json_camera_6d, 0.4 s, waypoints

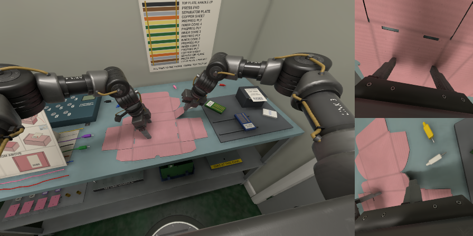R 45 -53 718, -36 46 81, 93 13 34, 0. L -141 52 668, 25 64 73, -11 -73 68, 90. Base. Head -10 47. Camera 540, 0 -68 -73
{"right": {"position": [0.045, -0.053, 0.718], "rotation": [-0.051, -0.878, 0.476, 0.932, 0.130, 0.339], "gripper": 0.000}, "left": {"position": [-0.141, 0.052, 0.668], "rotation": [-0.960, 0.255, 0.113, -0.114, -0.726, 0.678], "gripper": 0.090}, "base": [0.000, 0.000, 0.000], "head": [-0.175, 0.820]}

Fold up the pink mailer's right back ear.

{"right": {"position": [-0.018, -0.047, 0.712], "rotation": [-0.048, -0.870, 0.491, 0.919, 0.155, 0.363], "gripper": 0.000}, "left": {"position": [-0.141, 0.059, 0.676], "rotation": [-0.959, 0.258, 0.117, -0.112, -0.725, 0.679], "gripper": 0.090}, "base": [0.000, 0.000, 0.001], "head": [-0.174, 0.820]}
